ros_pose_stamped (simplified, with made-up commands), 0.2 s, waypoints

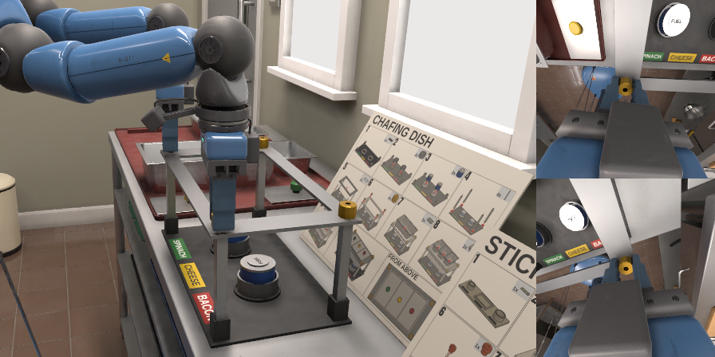R 493 -581 195, 1 -1 -100, -15 -99 1, 26. L 495 -201 196, 0 0 -100, -15 -99 0, 26. Base. Camera 297 -1256 490, 34 88 -32, 94 -35 4
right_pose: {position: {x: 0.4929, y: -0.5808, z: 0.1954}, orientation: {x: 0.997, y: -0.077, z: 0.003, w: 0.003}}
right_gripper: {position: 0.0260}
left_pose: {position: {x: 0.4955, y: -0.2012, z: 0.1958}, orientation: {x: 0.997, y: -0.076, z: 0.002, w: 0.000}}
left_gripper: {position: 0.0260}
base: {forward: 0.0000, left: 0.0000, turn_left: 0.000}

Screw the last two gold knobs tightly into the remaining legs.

right_pose: {position: {x: 0.4933, y: -0.5809, z: 0.1931}, orientation: {x: 0.951, y: -0.308, z: -0.001, w: 0.001}}
right_gripper: {position: 0.0141}
left_pose: {position: {x: 0.4958, y: -0.2014, z: 0.1935}, orientation: {x: 0.952, y: -0.306, z: 0.002, w: 0.000}}
left_gripper: {position: 0.0140}
base: {forward: -0.0002, left: 0.0000, turn_left: 0.000}
